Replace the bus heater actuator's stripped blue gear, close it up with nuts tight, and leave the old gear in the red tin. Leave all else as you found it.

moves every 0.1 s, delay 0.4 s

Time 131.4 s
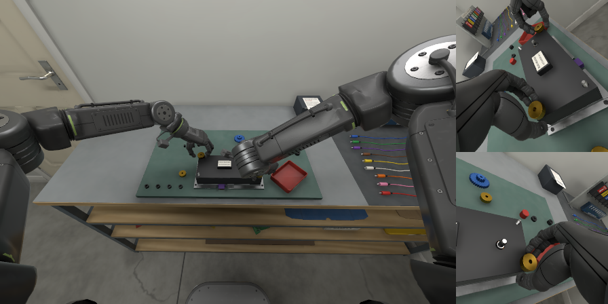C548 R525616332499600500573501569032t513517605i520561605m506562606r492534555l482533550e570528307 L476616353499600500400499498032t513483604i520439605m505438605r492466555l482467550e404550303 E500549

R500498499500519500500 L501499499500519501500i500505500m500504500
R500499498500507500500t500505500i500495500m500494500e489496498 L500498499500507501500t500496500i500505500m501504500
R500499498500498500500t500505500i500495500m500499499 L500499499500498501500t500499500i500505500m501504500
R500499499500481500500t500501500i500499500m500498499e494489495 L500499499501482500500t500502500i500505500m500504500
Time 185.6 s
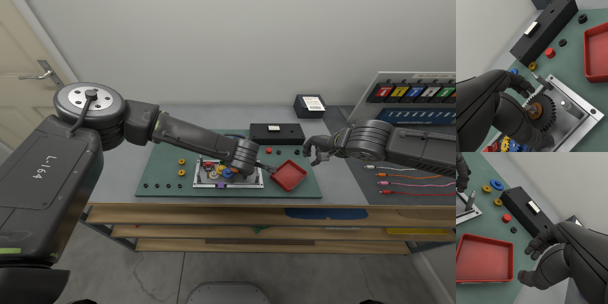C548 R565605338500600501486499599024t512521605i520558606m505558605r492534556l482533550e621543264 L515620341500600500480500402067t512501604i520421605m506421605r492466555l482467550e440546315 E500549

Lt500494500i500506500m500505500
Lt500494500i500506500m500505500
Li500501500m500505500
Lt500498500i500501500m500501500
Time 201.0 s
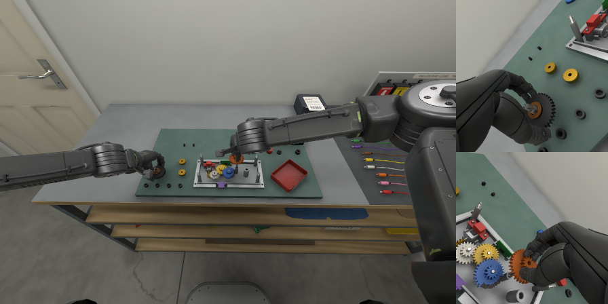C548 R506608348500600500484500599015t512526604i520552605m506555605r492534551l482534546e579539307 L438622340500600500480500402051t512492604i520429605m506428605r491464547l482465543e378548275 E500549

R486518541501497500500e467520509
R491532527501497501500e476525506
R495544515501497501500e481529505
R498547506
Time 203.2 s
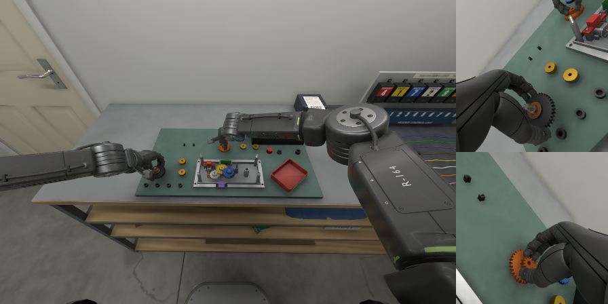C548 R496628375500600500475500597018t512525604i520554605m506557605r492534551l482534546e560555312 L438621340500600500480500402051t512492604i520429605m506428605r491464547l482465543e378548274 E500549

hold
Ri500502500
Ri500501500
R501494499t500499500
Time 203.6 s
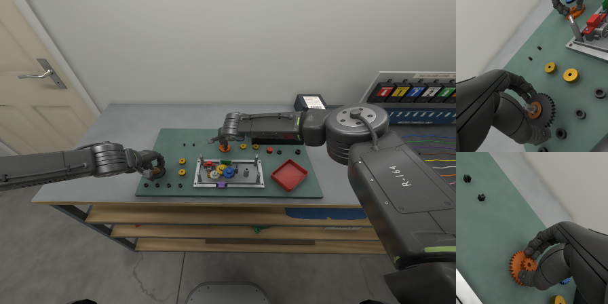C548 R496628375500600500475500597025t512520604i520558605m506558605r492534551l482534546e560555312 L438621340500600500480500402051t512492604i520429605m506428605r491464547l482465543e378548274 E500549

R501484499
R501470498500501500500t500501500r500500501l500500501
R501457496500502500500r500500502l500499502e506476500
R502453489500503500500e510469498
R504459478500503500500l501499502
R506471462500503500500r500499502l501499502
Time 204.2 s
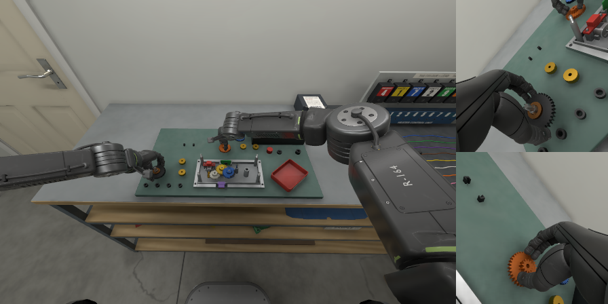C548 R496626375500600500475500597027t512519604i520559605m506558605r492534551l482534546e561555312 L438621340500600500480500402051t512492604i520429605m506428605r491464547l482465543e378548274 E500549

R508483446500504500500r499500502l500500501
R510492435500504500500l500500501
R510497432499504500500r500500501e523490493
R509501439499503500500l500500501e515493495
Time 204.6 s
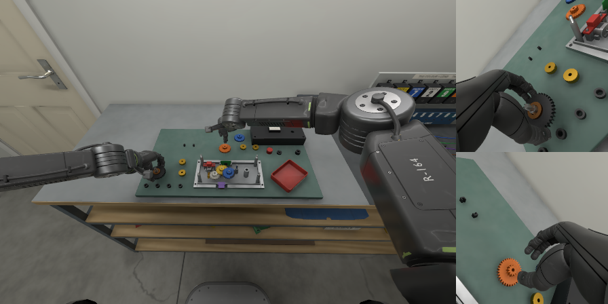C548 R497613372500600500478500598026t512520604i520559605m506558605r492534553l482533548e564546311 L438622340500600500480500402051t512492604i520429605m506428605r491464547l482465543e378548274 E500549

R507504451499502500500
R505510465499502500500
R504515479
R503516488
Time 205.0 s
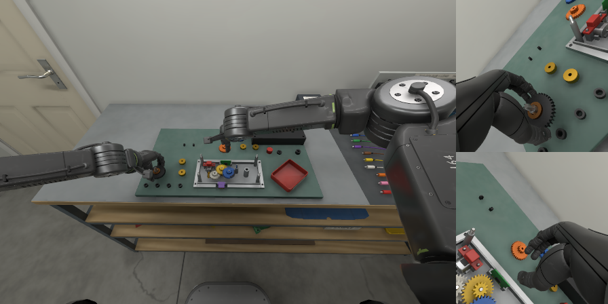C548 R499608353500600501483499598026t512520604i520559605m506558605r491534555l482533549e573541309 L438621340500600500480500402051t512492604i520429605m506428605r491464547l482465543e378548274 E500549

R502510494500501500500
R501504497
hold
hold
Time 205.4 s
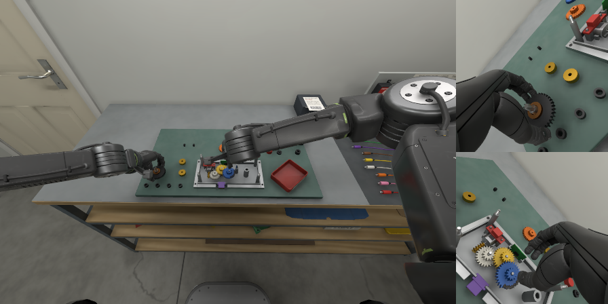C548 R500611340500600500485500599026t512520604i520559605m506558605r492534555l482533550e576542308 L438622340500600500480500402051t512492604i520429605m506428605r491464547l482465543e378548275 E500549

R501507499
R501513499
R501517499
R501515499
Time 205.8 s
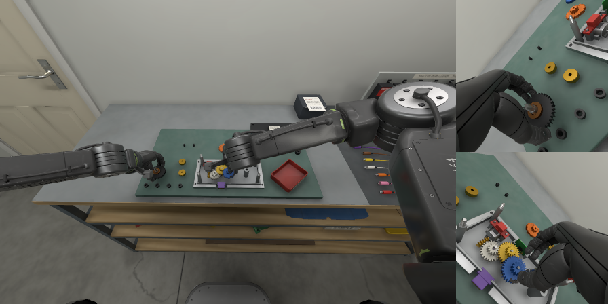C548 R500614339500600500486500599026t512520604i520559605m506558605r492534555l482533550e575543309 L438622340500600500480500402051t512492604i520429605m506428605r491464547l482465543e378548274 E500549

R501514499
R501511499e497505501
R501507499
hold
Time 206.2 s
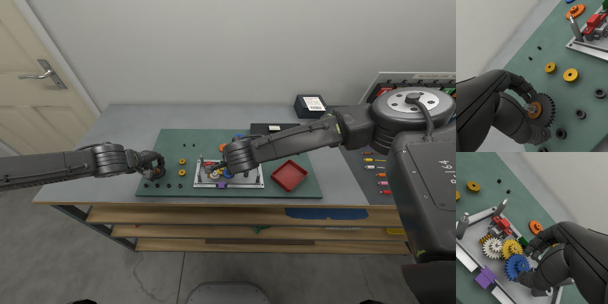C548 R500618339500600500486500599026t512520604i520559605m506558605r492534555l482533550e575546309 L438622340500600500480500402051t512492604i520429605m506428605r491464547l482465543e378548274 E500549

R501501498
Rt500502500i500498500m500497500
Rt500504500i500496500m500495500
R501500499i500496500
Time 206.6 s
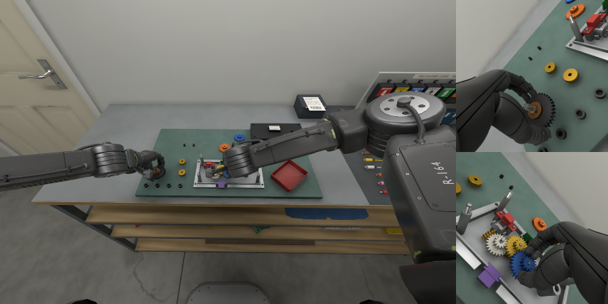C548 R500622339500600500486500599026t512520604i520559605m506558605r492534555l482533550e574548309 L438622340500600500480500402051t512492604i520429605m506428605r491464547l482465543e378548274 E500549

Rt500504500i500496500
Rt500503500i500496500m500501500
Rt500503500i500496500
Rt500504500i500495500
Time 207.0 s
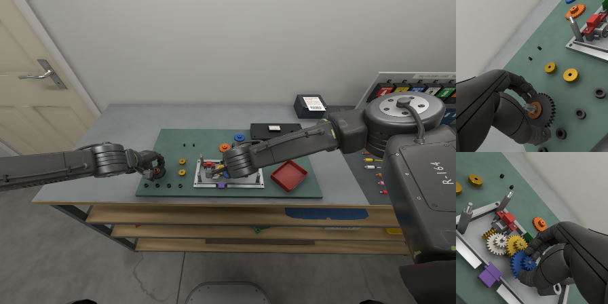C548 R500622339500600500486500599020t512523604i520555605m506555605r492534555l482533550e574548309 L438622340500600500480500402051t512492604i520429605m506428605r491464547l482465543e378548275 E500549

Rt501500500i499499500m500499500
Rt501504499i499498499m499497499r500500499l500500499
Rr500500498l501500498
Rt501505499i499496499m500496499r500500497
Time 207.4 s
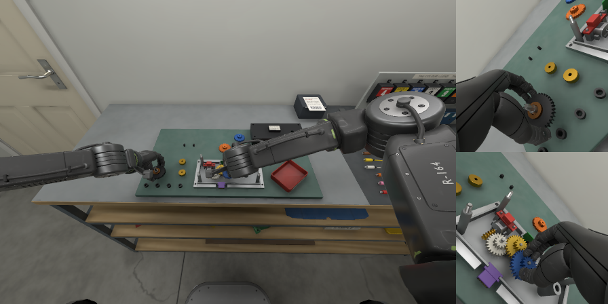C548 R500622339500600500486500599016t512525604i520553606m506556605r492534555l482533550e574548309 L438622340500600500480500402051t512492604i520429605m506428605r491464547l482465543e378548275 E500549

Rl501500498
Rt500505499m500497500r500500498
Rl500501498
hold
Ri500497499r500501499
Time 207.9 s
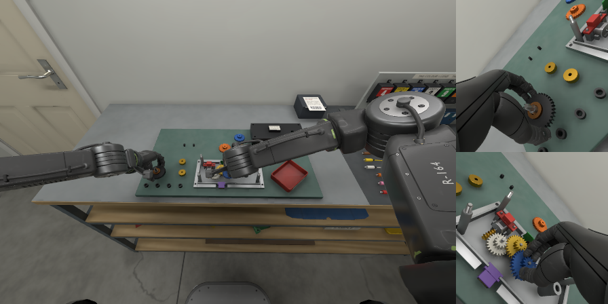C548 R500622339500600500486500599015t513526604i520552605m505555605r492534553l483533548e574548309 L438622340500600500480500402051t512492604i520429605m506428605r491464547l482465543e378548275 E500549

hold
R501498499
R501494499
R501490499
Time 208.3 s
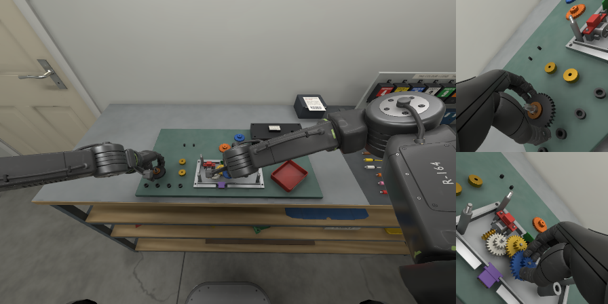C548 R500621339500600500486500599014t512526604i520552606m505554606r492534551l482533546e574548309 L438622340500600500480500402051t512492604i520429605m506428605r491464547l482465543e378548275 E500549

R501487499
R501484499
R501479499
R505474499500502500500
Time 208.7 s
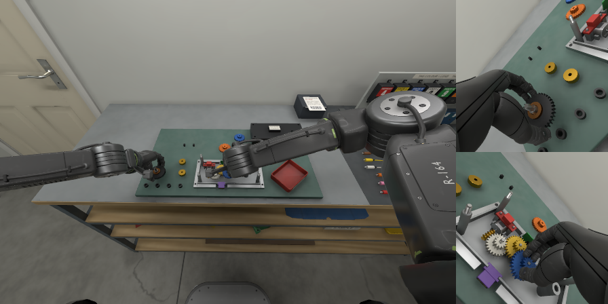C548 R500621339500600500486500599014t512526604i520552605m505554606r492534551l482534546e574548309 L438622340500600500480500402051t512492604i520429605m506428605r491464547l482465543e378548274 E500549

R513468499500503500500e511480494
R526469500500504500500e522479489
R540477500500504500500e535483483
R552487500499505500500e544491478
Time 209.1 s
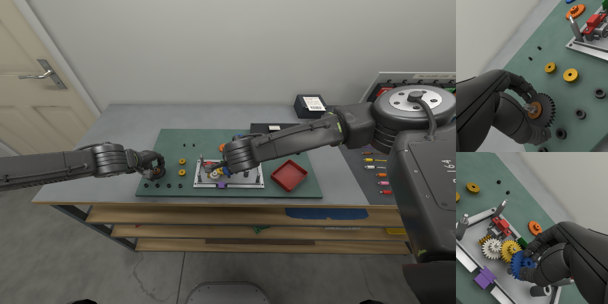C548 R501615339500600500486500599014t512526604i520552605m505554606r492534551l482534546e575545309 L438622340500600500480500402051t512492604i520429605m506428605r491464547l482465543e378548274 E500549

R559494500499505500500e549497473
R562497500500505500500e550500469
R563499500500504500500e548501465
R564500500500504500500
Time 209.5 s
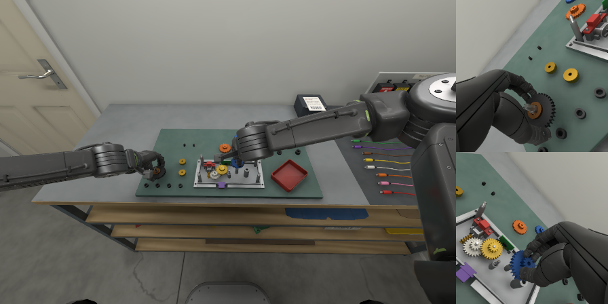C548 R510606339500600500490500600014t512526604i520552605m505554606r492534551l482534546e582538305 L438622340500600500480500402051t512492604i520429605m506428605r491464547l482465543e378548274 E500549

R564500500500505500500
R560502500500505499500
R553506500500505499500
R542515500500504499500
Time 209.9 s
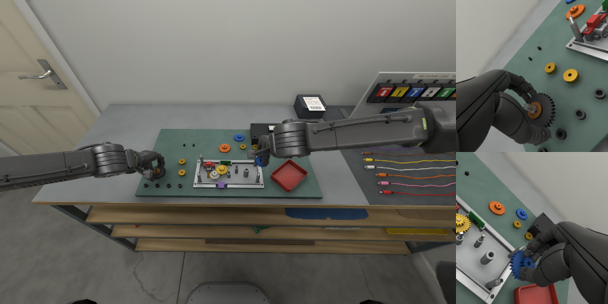C548 R533605339499600500496500600014t512526604i520552605m505554606r492534551l482534546e603538291 L438622340500600500480500402051t512492604i520429605m506428605r491464547l482465543e377548274 E500549

R530524500500504500500e511511486
R519529499
R509528499500503500500
R503521499
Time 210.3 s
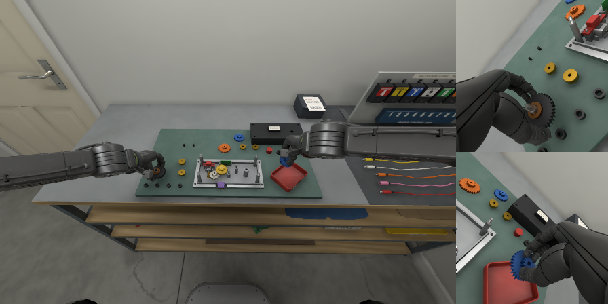C548 R551607339500600500502500600014t512526604i520552605m505554606r492534551l482534546e614541279 L438622340500600500480500402051t512492604i520429605m506428605r491464547l482465543e377548275 E500549

hold
hold
hold
hold
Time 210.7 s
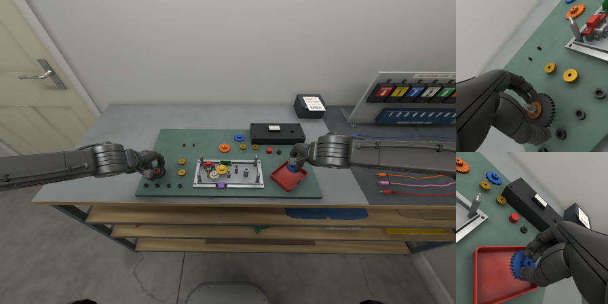C548 R556616339499600500505500600014t512526604i520552605m505554606r492534551l482534546e615544277 L438622340500600500480500402051t512492604i520429605m506428605r491464547l482465543e377548275 E500549

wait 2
Li498507500m501504500r500499500
R499499499
hold
Rt499505499m500497499r499500499
hold
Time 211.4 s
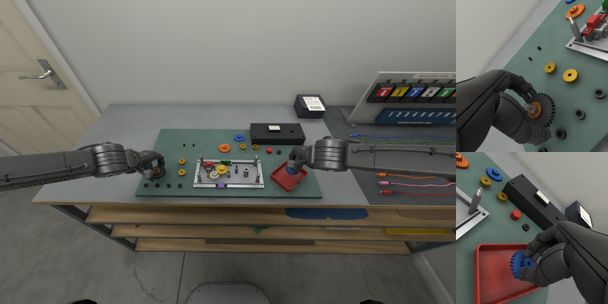C548 R556618339500600500505500600014t512526604i520552605m505554606r492534551l482534546e615546278 L438622340500600500480500402051t512492604i520429605m506428605r491464547l482465543e377548275 E500549

hold
R499508497500499500500
R498516496
R498520496
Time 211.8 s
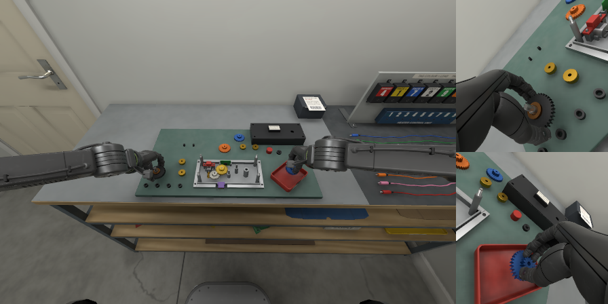C548 R555617339500600500505500600014t512526604i520552605m505554606r492534551l482534546e615546278 L438622340500600500480500402051t512492604i519429605m507428605r491464547l482465543e377548275 E500549

R498520497
R499517498
R500513498
R500508498 Li500506500m499505500
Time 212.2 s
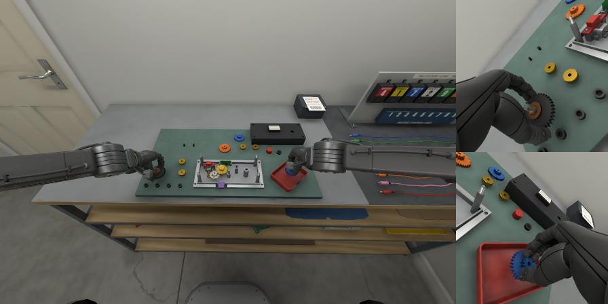C548 R555620339500600500505500600014t511526604i520552605m505554606r491534550l482534546e614547279 L438622340500600500480500402051t512492604i519429605m507428605r491464547l482465543e377548275 E500549

hold
R500501499
Rt501505499
hold
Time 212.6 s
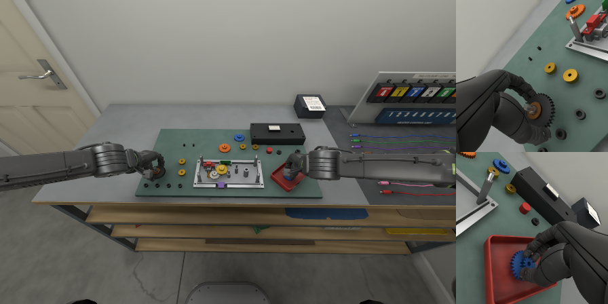C548 R555626339500600500505500600014t511526604i520552605m505554606r491534550l482534546e614550280 L438622340500600500480500402051t512492604i519429605m507428605r491464547l482465543e377548275 E500549

hold
Rt501502499i500499499m500499499
Rt499500500i500499500m500500501
Rt500499500i500501500m500501500
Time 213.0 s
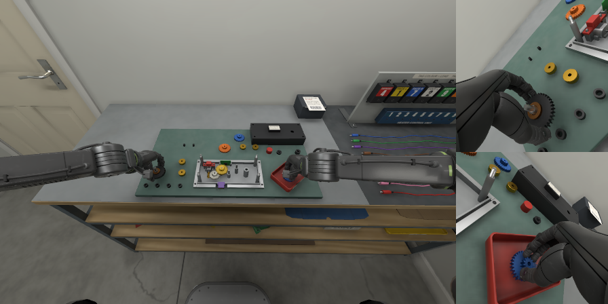C548 R555627339500600500505500600014t511526605i520552605m505554606r491534550l482534546e613550280 L438622340500600500480500402051t512492604i519429606m506428606r491464547l482465543e377548275 E500549

Rt500498500i500502500m500502500
Rt500498500i500503500m500503500
Rt500497500i500503500m500504500
Rt500496500i500505500m500504500r500500502l500500501
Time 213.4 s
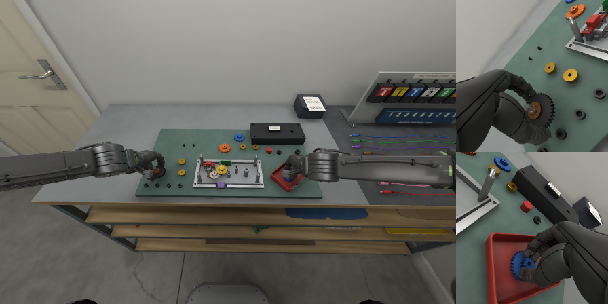C548 R555627339500600500505500600015t512525604i520552605m505555606r491534550l482534546e613550280 L438622340500600500480500402051t512492604i519429606m506428606r491464547l482465543e377548275 E500549

Rt501497500m500504500l500500502
hold
Rm500501500r500500502
Rl500500501
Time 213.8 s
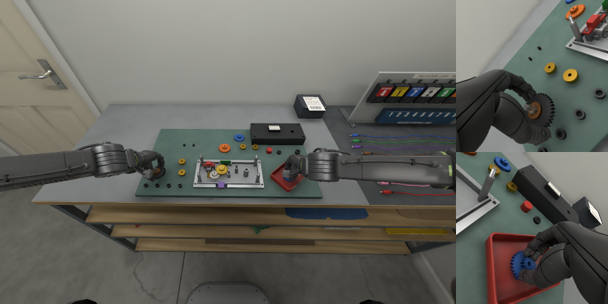C548 R555627339500600500505500600020t511523605i520555605m505557606r491534550l482534546e613550280 L438622340500600500480500402051t512492604i519429606m506428606r491464547l482465543e377548275 E500549

Rm500499500r500500502l500500501 Lt500489500i501506500m499505499
R500494499r500500502l500500501e499494501 Le501501501
R500484499500499499500l500500501
R500469500m500499500
R499455501500498500500
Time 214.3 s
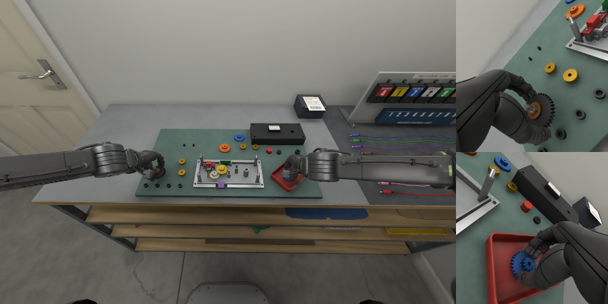C548 R555627339500600500505500600027t512520605i520558605m505560605r491534553l482534548e613550280 L438622340500600500480500402051t512492604i519429606m506428606r491464547l482465543e377548275 E500549

R494450505500497500500
R488455512500496500500e494477505
R477467525500496500500
R466481539500495500500
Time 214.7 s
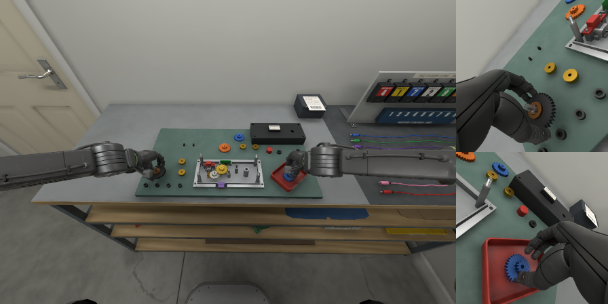C548 R555618339500600500504500600026t512520605i520558605m505559605r491534555l482533549e614546278 L438621340500600500480500402051t512492605i521429606m505429606r491464547l482465543e377548274 E500549

R457491549500495500500
R451497556500495500500
R448499558501496500500e442499547
R447500559501496500500e438502543
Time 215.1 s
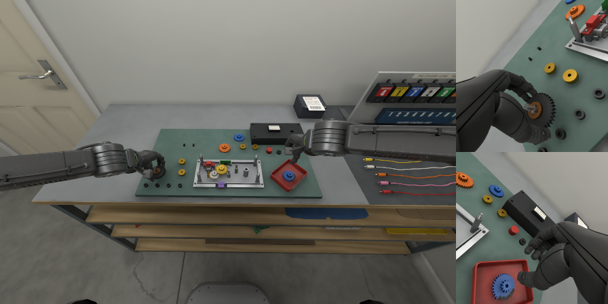C548 R550607345500600500500500600026t512520605i520558605m505559605r491534555l481533549e613541281 L438621340500600500480500402051t512492605i521429606m505429606r491464547l482465543e377548275 E500549

R448500558501496500500e437506537
R450500556501495500500e436512532 Lt501489499i498507499m501504499
R456504550e440516525
R465510540502496501500e448518519
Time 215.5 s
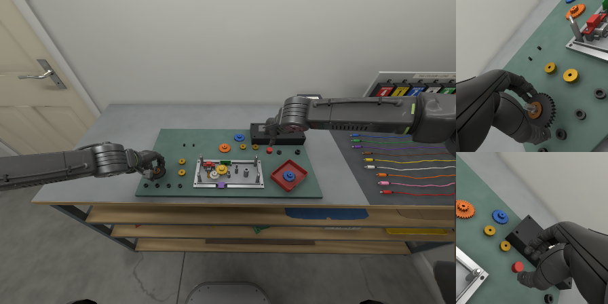C548 R534606363501600499494501600026t512520605i520558605m505559605r491534555l482533549e597538296 L438622340500600500480500402051t512492605i521429606m505429606r491464547l482465543e377548274 E500549

R476520528502496501500m500499500e460522513
R485531518
R493536509501497500500
R498534504
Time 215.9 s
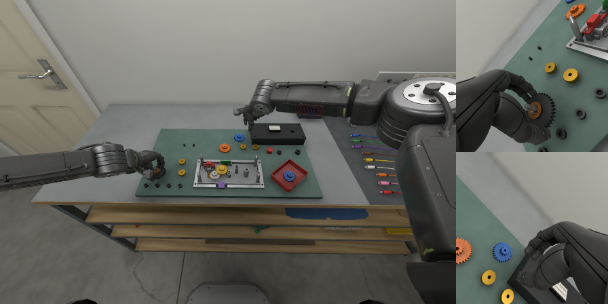C548 R519606382501600498489502599026t512520605i520559605m505559605r491534555l482533549e577541308 L438622340500600500480500402051t512492605i520429605m505429605r491464547l482465543e378548274 E500549

R501525501
R501513499501499500500
R501505498
hold
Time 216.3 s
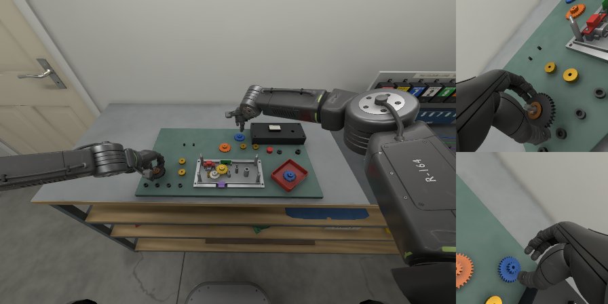C548 R513617389501600499485501599026t512520605i520559605m505558605r491534555l482533549e565550311 L438621340500600500480500402051t512492605i520429605m505429605r491464547l482465543e378548274 E500549

hold
hold
hold
hold
